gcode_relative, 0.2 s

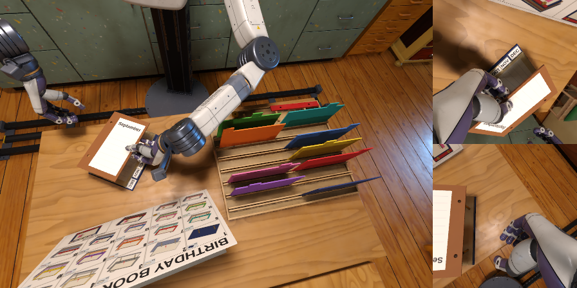R 529 -153 102, -16 59 -79, 67 -52 -53, 31, tips 15 24 124, 21 70 125, 4 70 125, -13 71 121, -27 73 109. L 619 36 95, -20 -96 -19, -21 -15 97, 0, tips 18 -44 122, 22 -57 124, 5 -55 123, -13 -57 122, -28 -59 109. Base. Camera 815 269 656, -40 3 -92, -11 99 8

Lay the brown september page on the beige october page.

T1 G91 G1 X0.0 Y0.0 Z0.0 A0.0 B0.0 C0.0 S30.8
T2 G91 G1 X-1.1 Y-1.1 Z-9.2 A0.3 B-1.0 C0.5 S0.0
